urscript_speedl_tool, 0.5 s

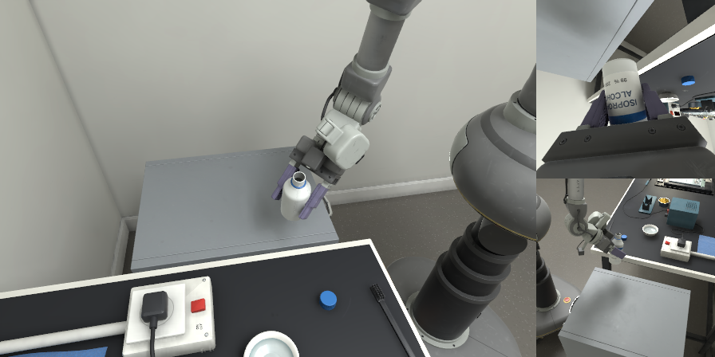R 48 467 453, -52 72 -46, 77 17 -62, 55. Camera 542, 0 67 75, 100 -1 0

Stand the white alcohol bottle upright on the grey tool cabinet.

speedl(in_tool([0.161, -0.022, 0.022, -0.10, -0.30, 0.28]), a=5)
rq_move(132)
